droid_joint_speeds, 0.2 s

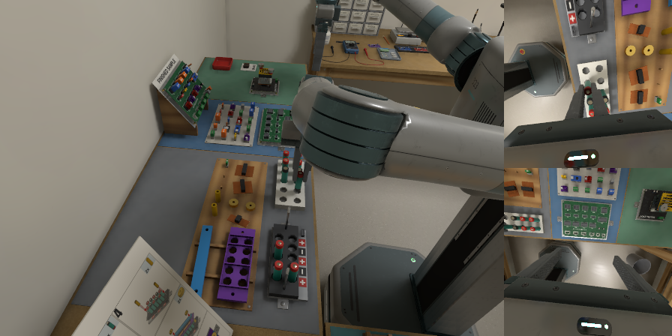R joints 114 59 -90 116 -70 103 -120, 493 -324 267, 0 0 -100, 0 -100 0, 128. L joints 107 21 -112 116 -82 69 5, 501 46 79, 1 0 -100, 100 6 1, 17. Torso joints 653. Base. Camera 539 695 669, 11 -74 -67, -98 -17 3

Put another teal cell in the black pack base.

[-0.01, -0.01, 0.00, 0.00, -0.01, -0.01, 0.01, 0.00, 0.20, 0.46, -0.04, 0.22, 0.12, 0.08, -0.29, 0.94, 0.004, 0.000, 0.000, 0.00]
